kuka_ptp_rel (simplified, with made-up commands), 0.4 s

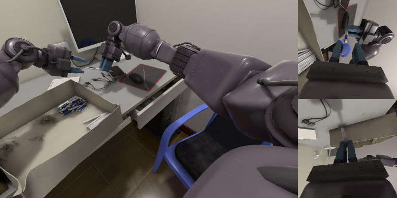R joints 89 55 -32 56 102 -94 100, 847 -286 139, -9 62 -78, -99 -13 0, 8. L joints 106 25 -53 61 -81 49 -128, 833 -183 196, 11 -84 -53, 9 -52 85, 33. Torso joints 97. Camera 298 -57 443, 55 -51 -67, -68 -73 0

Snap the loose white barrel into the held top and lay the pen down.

R: PTP_REL {A1 -3.79, A2 5.66, A3 -5.83, A4 16.41, A5 -13.79, A6 7.29, A7 26.26}
R: GRIP(0.4)
L: PTP_REL {A1 -0.60, A2 8.31, A3 1.74, A4 9.44, A5 1.13, A6 2.87, A7 3.96}
